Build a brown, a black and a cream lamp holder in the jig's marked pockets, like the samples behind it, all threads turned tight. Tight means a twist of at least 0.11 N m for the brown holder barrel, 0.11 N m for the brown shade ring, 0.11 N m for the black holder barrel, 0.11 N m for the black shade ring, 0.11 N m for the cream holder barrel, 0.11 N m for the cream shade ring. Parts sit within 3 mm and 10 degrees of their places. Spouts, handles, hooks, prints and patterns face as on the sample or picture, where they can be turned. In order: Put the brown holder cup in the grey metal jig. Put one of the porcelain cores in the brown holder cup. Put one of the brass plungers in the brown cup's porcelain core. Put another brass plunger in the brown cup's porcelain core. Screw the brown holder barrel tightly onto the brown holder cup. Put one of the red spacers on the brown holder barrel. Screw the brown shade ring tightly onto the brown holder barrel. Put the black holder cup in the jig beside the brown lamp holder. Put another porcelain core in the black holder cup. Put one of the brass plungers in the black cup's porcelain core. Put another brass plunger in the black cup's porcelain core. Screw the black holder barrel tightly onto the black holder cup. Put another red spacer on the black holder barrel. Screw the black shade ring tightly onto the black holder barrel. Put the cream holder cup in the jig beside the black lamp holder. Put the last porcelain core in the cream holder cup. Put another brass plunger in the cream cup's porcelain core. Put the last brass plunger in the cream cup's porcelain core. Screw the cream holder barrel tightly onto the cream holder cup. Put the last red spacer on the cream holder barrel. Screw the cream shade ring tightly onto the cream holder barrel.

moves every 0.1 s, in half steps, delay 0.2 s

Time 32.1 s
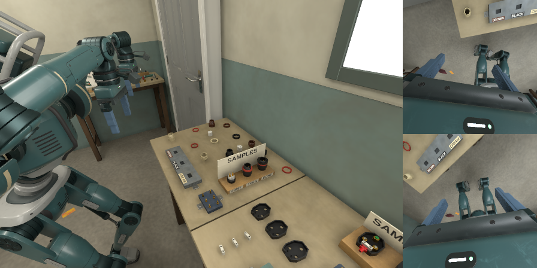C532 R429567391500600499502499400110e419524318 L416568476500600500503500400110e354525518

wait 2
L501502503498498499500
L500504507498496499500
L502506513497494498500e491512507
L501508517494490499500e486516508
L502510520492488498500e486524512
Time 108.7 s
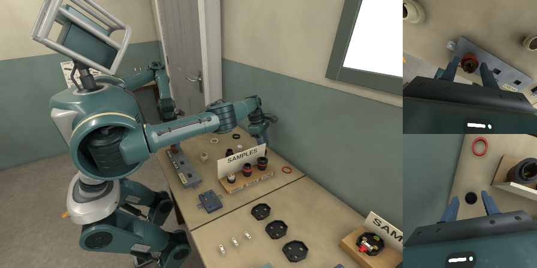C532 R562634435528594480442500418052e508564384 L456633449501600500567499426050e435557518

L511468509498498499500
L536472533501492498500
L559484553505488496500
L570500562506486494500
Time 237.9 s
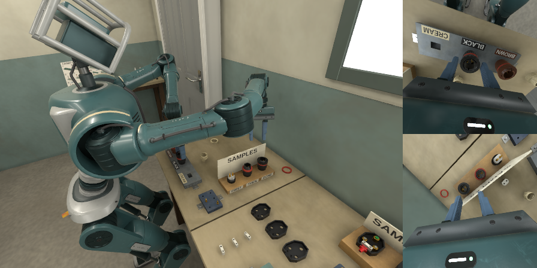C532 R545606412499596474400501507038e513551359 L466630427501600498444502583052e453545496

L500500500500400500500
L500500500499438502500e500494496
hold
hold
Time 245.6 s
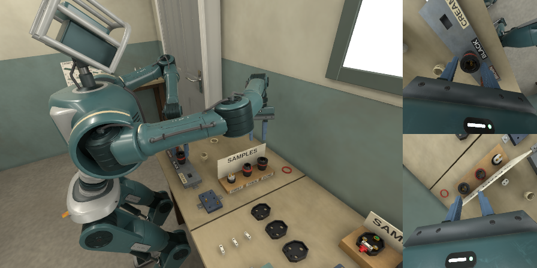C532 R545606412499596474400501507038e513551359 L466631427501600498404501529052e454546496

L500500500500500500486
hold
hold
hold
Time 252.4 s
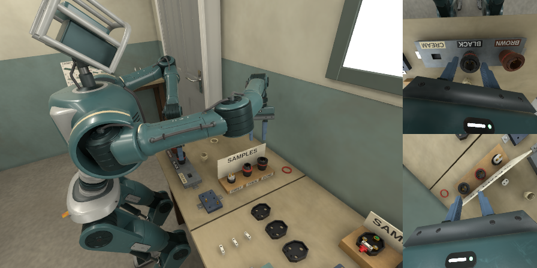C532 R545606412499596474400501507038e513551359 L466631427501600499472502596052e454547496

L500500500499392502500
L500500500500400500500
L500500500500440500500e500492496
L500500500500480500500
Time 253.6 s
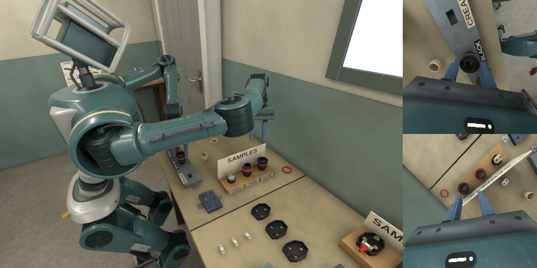C532 R545606412499596474400501507038e513551359 L466631427500600499402501520043e454547496

L500500500500602500500
L500500500501606498500
L500500500501606498500e500496500
L500500500500608500500
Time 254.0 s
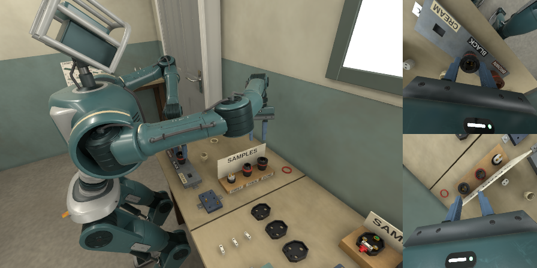C532 R545606412499596474400501507038e513551359 L466631427500600498426501567043e454548496

L500500500500608500500
L500500500500606500500e500498500
L500500500500606500500
L500500500501606498500
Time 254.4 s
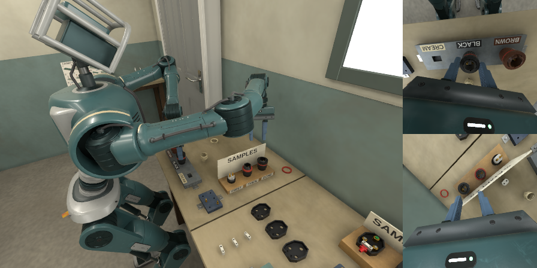C532 R545606412499596474400501507038e513551359 L466631427501600498498502600043e454548496

L500500500501608498500
L501500498500608500500e500496500
L503500499500606500500
L501500498500606500500
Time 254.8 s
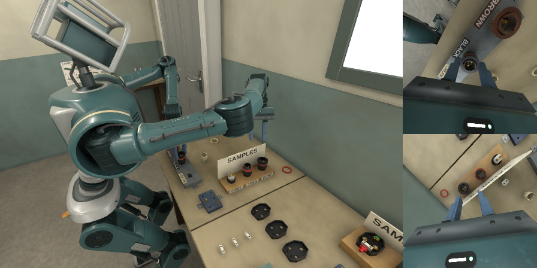C532 R545606412499596474400501507038e513551359 L465631427501600499572500570043e454548496

L500500500498606499500
L500500500498606499500e498496499
L500500500500606500500
L501500498501606498500
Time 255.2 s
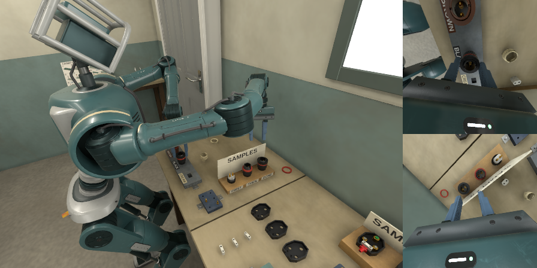C532 R545606412499596474400501507038e513551359 L466632427500600498600499496043e454548497

L501500498500608500500
L501500498500606500500e501498498
L501500498498606499500
L500500500498606499500
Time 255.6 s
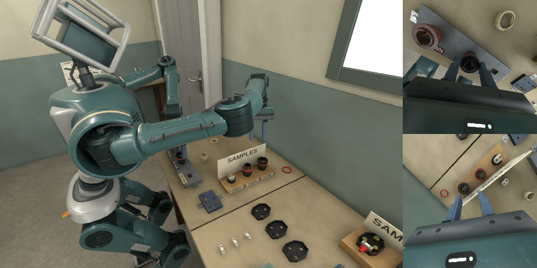C532 R545606412499596474400501507038e513551359 L466632427500600499566499425043e454548496

L501500498498606499500
L501500498498608499500e499498502
L501500498500608500500
L500500500500606500500
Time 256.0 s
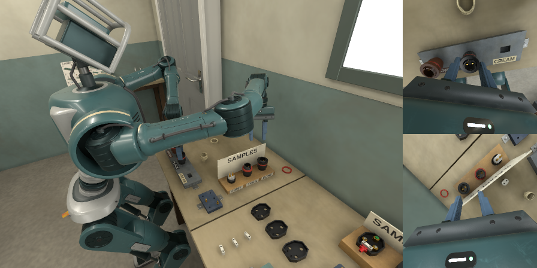C532 R545606412499596474400501507038e513551359 L466632427500600499491499400043e454548496

L500500500500606500500e500498500
L500500500500598500500
L500500500500562500500
hold
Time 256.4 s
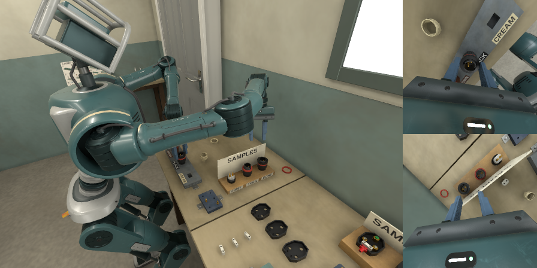C532 R545606412499596474400501507038e513551359 L466632427500600499421499438043e454548496

hold
L500500500500500500500
L500500500500500500510
L500500500500500500509
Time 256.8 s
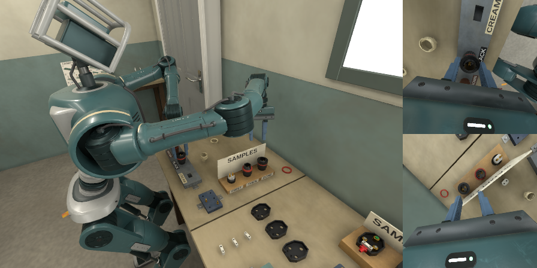C532 R545606412499596474400501507038e513551359 L466632427500600499408500462043e454548496

hold
hold
L500500500500492500500
L500500500500456500500
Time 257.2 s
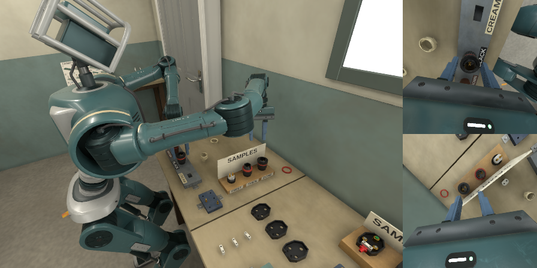C532 R545606412499596474400501507038e513551359 L466632427500600499408500462052e454548496

L500500500500416500500
L500500500500398500500e500496496
L500500500500394500500
L500500500500394500500
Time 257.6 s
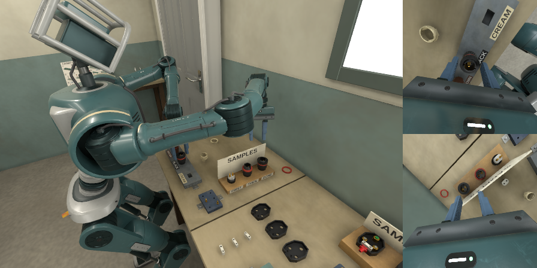C532 R545606412499596474400501507038e513551359 L466632427500600499425499434052e454548496

L500500500500394500500
L500500500500394500500
L500500500500394500500e500498500
L500500500500394500500
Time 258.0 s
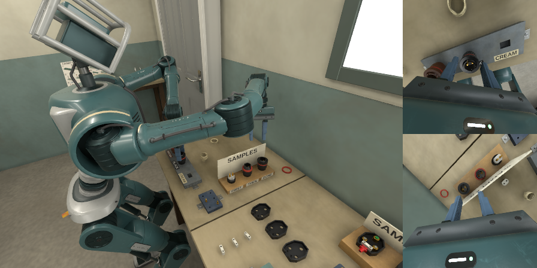C532 R545606412499596474400501507038e513551359 L466632427500600499496499400052e454548496

L500500500500396500500
L500500500500394500500e500498500
L500500500500394500500
L500500500500394500500
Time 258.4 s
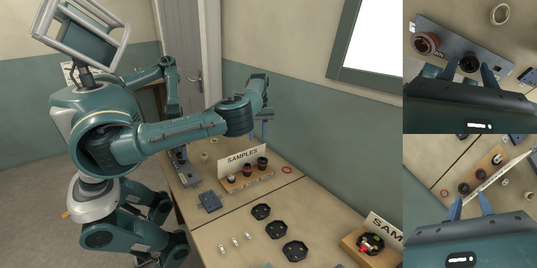C532 R545606412499596474400501507038e513551359 L466632427500600499569499428052e454548496

L500500500500394500500e499498502
L500500500500394500500
L500500500500394500500
L500500500500394500500e499496502
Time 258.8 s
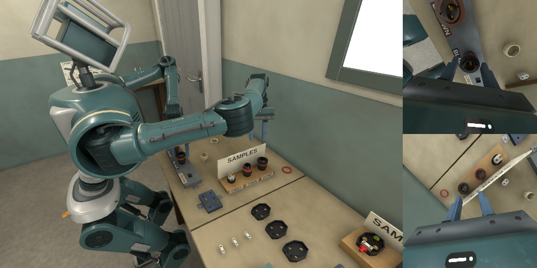C532 R545607412499596474400501507038e513551359 L466632427500600499600500501052e454548496

L500500500500394500500
L498500499500394500500
L498500499500396500500
L500500500500394500500e500498500
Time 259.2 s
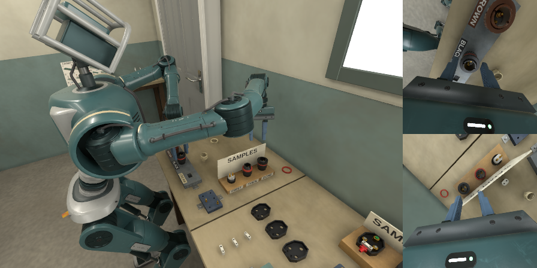C532 R545606412499596474400501507038e513551359 L466632427500600498568501573052e454547496

L500500500500394500500
L500500500500394500500
L500500500500402500500e500494496
L500500500500440500500
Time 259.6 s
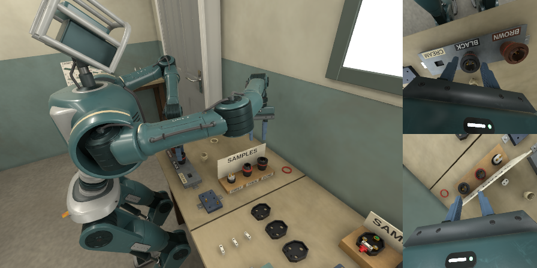C532 R545606412499596474400501507038e513551359 L466632427500600498494502600052e454547496

L500500500500480500500
hold
L500500500500500500486
hold
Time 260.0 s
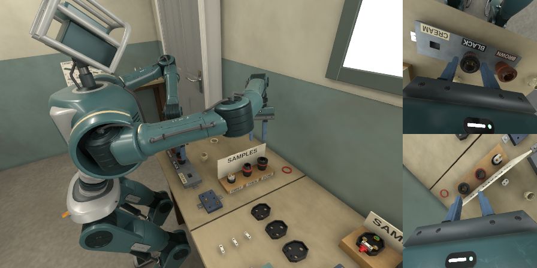C532 R545606412499596474400501507038e513551359 L466632427501600498450502586052e454547496

hold
hold
L500500500500508500500
L500500500500544500500
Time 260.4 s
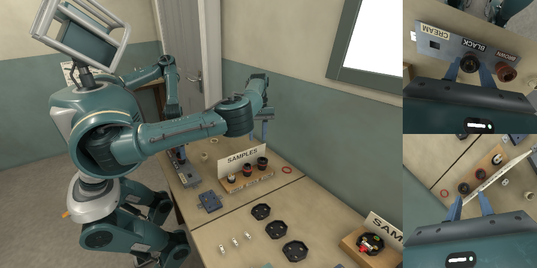C532 R545606412499596474400501507038e513551359 L466632427501600498449502586043e454547496

L500500500500582500500
L500500500500598500500
L500500500500602500500
L500500500500602500500e500496500
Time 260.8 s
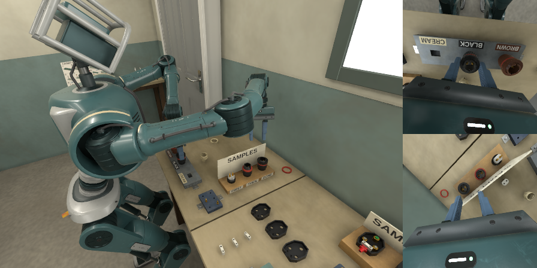C532 R545606412499596474400501507038e513551359 L466632427500600498480502598042e454547496

L500500500500602500500
L500500500500602500500
L500500500500602500500
L500500500500602500500e501498498
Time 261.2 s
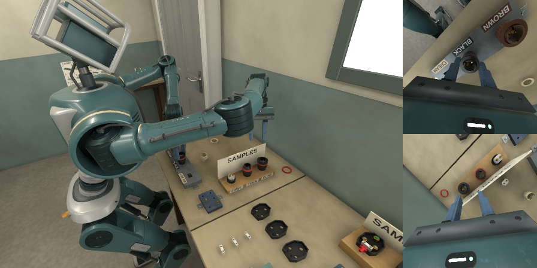C532 R545606412499596474400501507038e513551359 L465632427500600498555501584042e454547496

L500500500500602500500
L500500500498602499500
L500500500498602499500
L501500498500602500500e501496498
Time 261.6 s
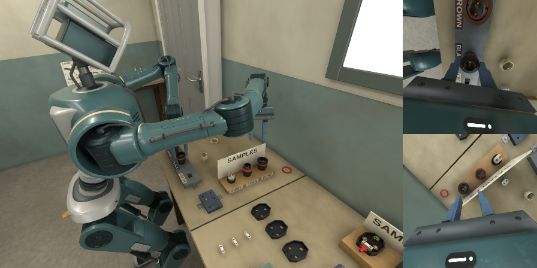C532 R545606412499596474400501507038e513551359 L465632427500600499598500522042e454548496

L501500498500602500500
L501500498500602500500
L502500501498598499500
L502500501498582499500e498498499
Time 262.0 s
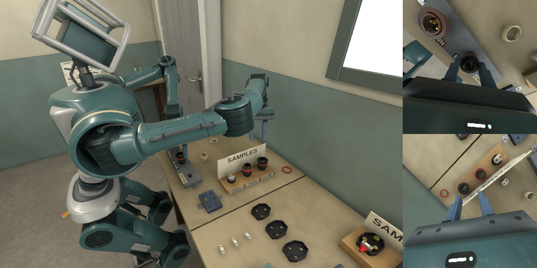C532 R545606412499596474400501507038e513551359 L465632427500600499584500446042e454548496

L501500498500564500500
L501500498500558500500
L501500498498556499500
L500500500498556499500
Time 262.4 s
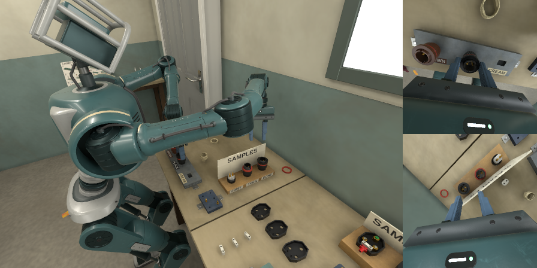C532 R545606412499596474400501507038e513551359 L466632427500600499537499407042e454548496

L498500499500554500500
L498500499502534501500
hold
hold
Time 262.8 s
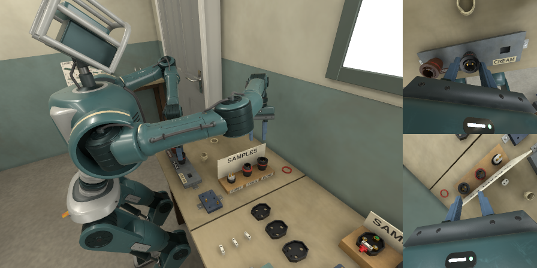C532 R545606412499596474400501507038e513551359 L466632427501600499497499400043e454548496

L500500500498520499500
L500500500498538499500e498494499
L500500500500544500500
L500500500502544501500
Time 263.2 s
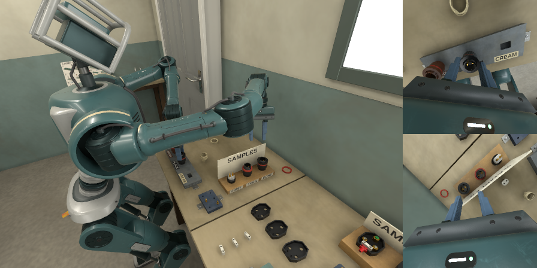C532 R545606412499596474400501507038e513551359 L466632427501600499486499401043e454548496

L500500500499528502500
hold
L500502500500504500500
hold
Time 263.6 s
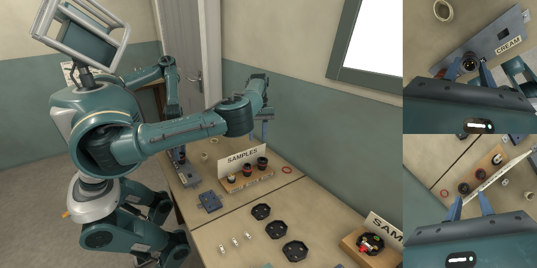C532 R545606412499596474400501507038e513551359 L466632427500600499460499409044e454548496

hold
L500500500500500500511
hold
hold
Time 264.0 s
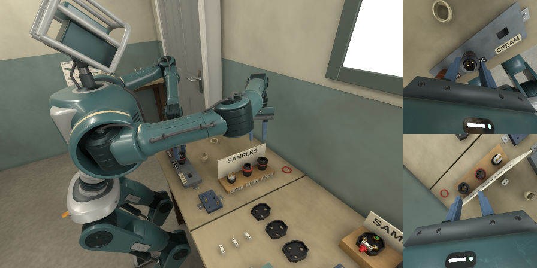C532 R545606412499596474400501507038e513551359 L466632427500600499458499409043e454548496

hold
L500498500
L500482500
L506464501499500497500
L536462510494500490497
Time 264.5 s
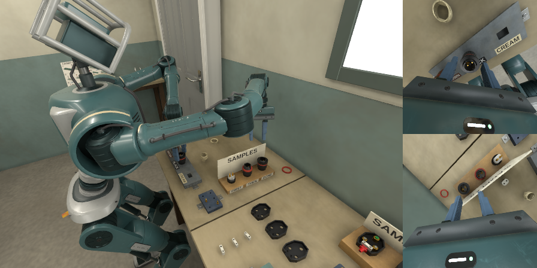C532 R545606412499596474400501507038e513551359 L466632427500600499458499409054e454548496

L569472520491500483500
L588496524491500481500
L592516524492500479500e491516520
L578530521492500482500e495524516
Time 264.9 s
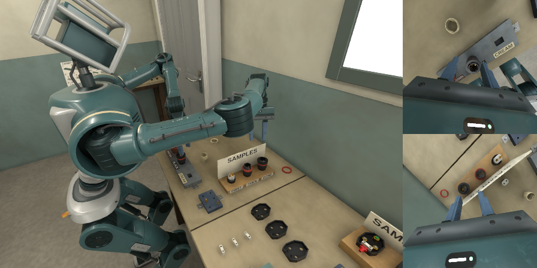C532 R545606412499596474400501507038e513551359 L474625429507600495458499409051e450545500

L560536517493500484500e498526511
L536534510494500490500
L516526505497500494500
L506516501
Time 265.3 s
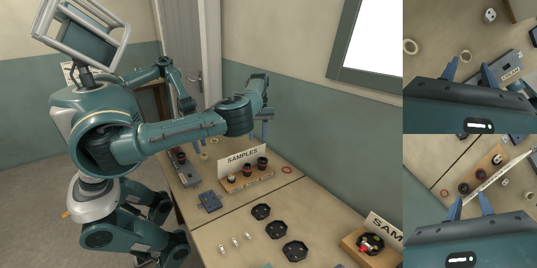C532 R545606412499596474400501507038e513551359 L491630434521597490458499409051e449550503

hold
hold
hold
L497514501
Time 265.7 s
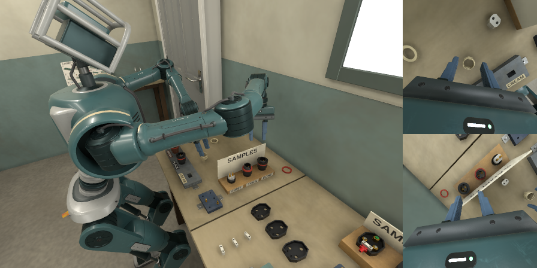C532 R545606412499596474400501507038e513551359 L493634435524596488458499409051e449552504

L497528501501500498500
L500532500
L500528500
L500522500
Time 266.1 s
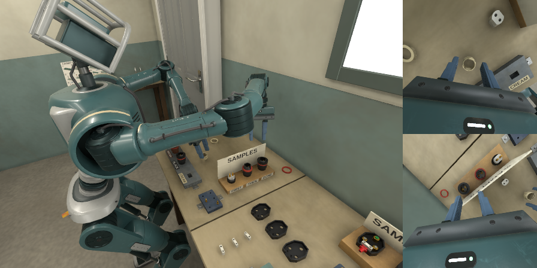C532 R545606412499596474400501507038e513551359 L493638435524596489458500409051e450554504

L500514500
L500508500
hold
hold
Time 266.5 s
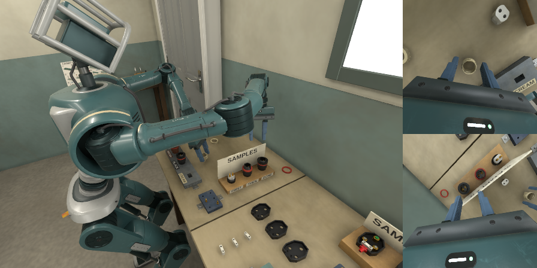C532 R545606412499596474400501507038e513551359 L493642435524596489458500409051e451557503

L500500500500500500471
hold
hold
hold
hold
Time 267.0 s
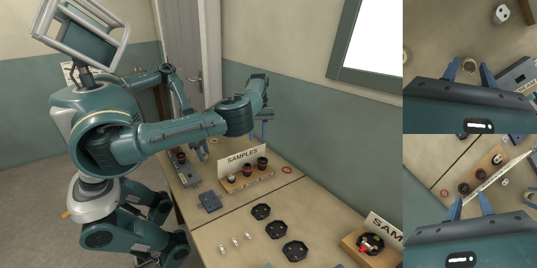C532 R545606412499596474400501507038e513551359 L493643435524596489458500409043e451557503

hold
L500498500500498500500
L498488499500494500500
L498478496500488500500
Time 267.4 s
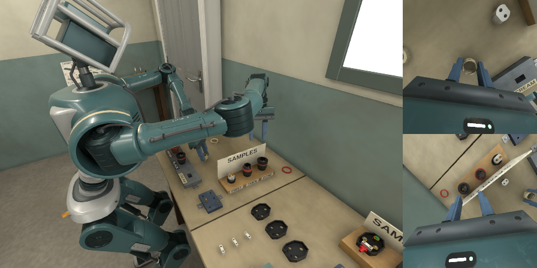C532 R545606412499596474400501507038e513551359 L493643435524596489458500409033e451557503

L494474487500478500500
L488474477500472500500
L483478469500468500500
L479486464500466500500
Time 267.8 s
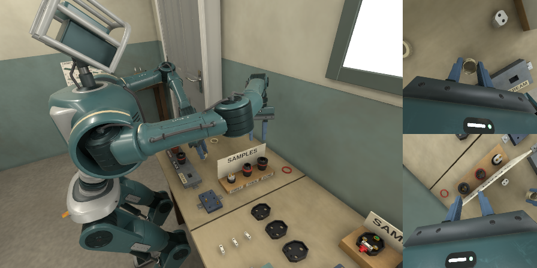C532 R545606412499596474400501507038e513551359 L492639434525596491468500405033e451555502

L478490462500466500500
L478492462500466500500
L479494460498466499500
L479496460498466499500
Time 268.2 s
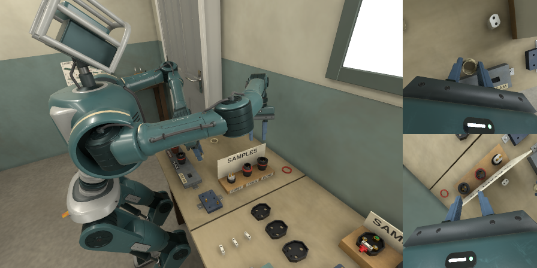C532 R545606412499596474400501507038e513551359 L488635426526596498493500400033e456554495

L478496462500464500500
L478496462500464500500
L478500462500466500500
L477502463500468500500
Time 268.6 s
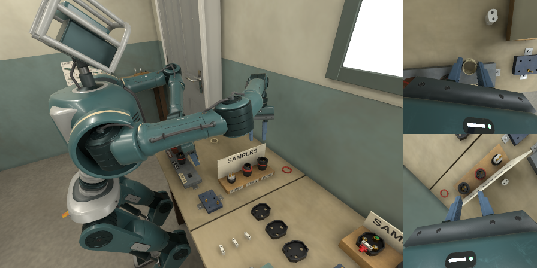C532 R545606412499596474400501507038e513551359 L483634417526596504519499402033e461555485

L482502468500472500500
L485504475500478500500
L490508482499484502500
L493510489500490500500
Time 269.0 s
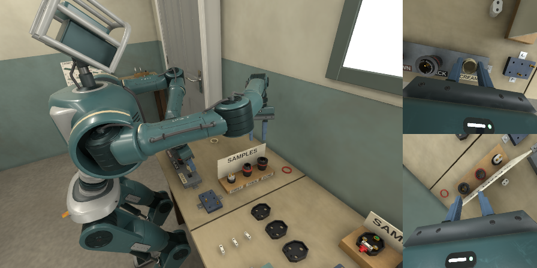C532 R545606412499596474400501507038e513551359 L478634409524596510543499409033e464558475

L497508494
hold
hold
hold
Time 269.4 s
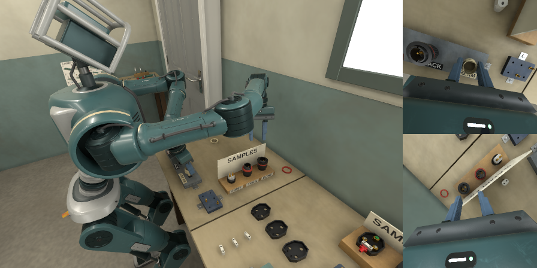C532 R545606412499596474400501507038e513551359 L476635406523597512550499413033e465559471

L498504499500502500500
L498508499500506500500
L498512499500506500500
L498514499
L500514500
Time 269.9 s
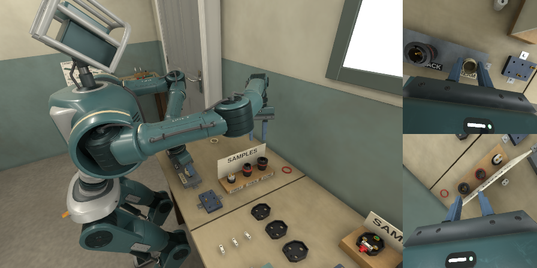C532 R545606412499596474400501507038e513551359 L476636406523597512548499412033e465560471

L500514500
hold
L500512500
hold
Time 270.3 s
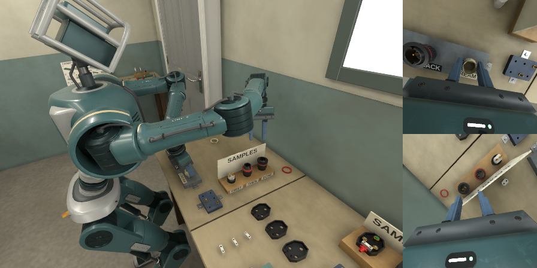C532 R545606412499596474400501507038e513551359 L476638406524596512547499412033e465560470

L500510500
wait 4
L500506500
L499502502
hold
L502506501
L502508501
L502512501
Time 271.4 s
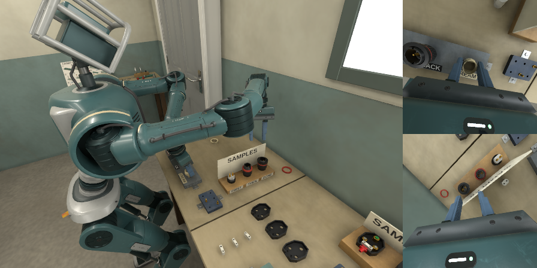C532 R545606412499596474400501507038e513551359 L476638406524597512547499412033e465560471

hold
hold
hold
L499514502
hold
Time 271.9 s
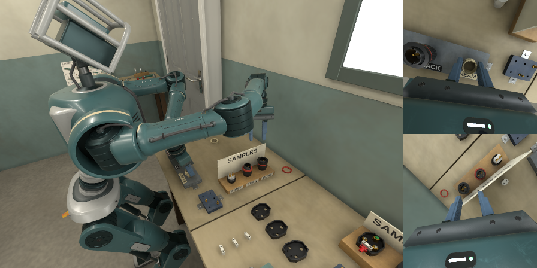C532 R545606412499596474400501507038e513551359 L476638406523597512547499412033e465560471

L499512502
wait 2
L500508500
L502504501
L502502501
L502506501
L502508501
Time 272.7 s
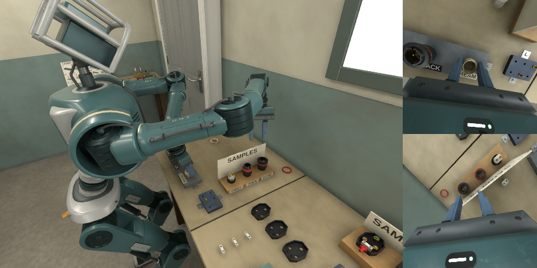C532 R545606412499596474400501507038e513551359 L476638406523597511547499412033e465560471

L502510501500500500500
L502512501
L502514501
hold
hold
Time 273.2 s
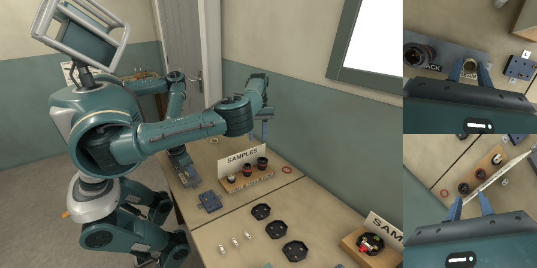C532 R545606412499596474400501507038e513551359 L476638406523597511547499412033e465560471

L500512500
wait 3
L500506500
L500504500
L500502500502502497500
L500502500502502492500
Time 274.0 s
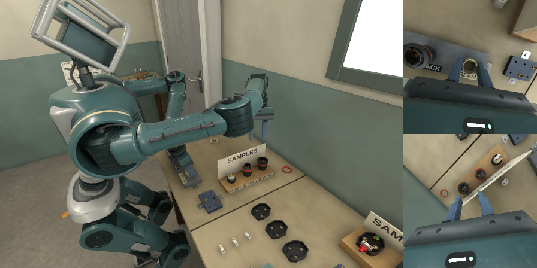C532 R545606412499596474400501507038e513551359 L477638406524597511547499412033e465560471

L500500500505502491500
L500502500505502491500
L500502500504502493500
hold
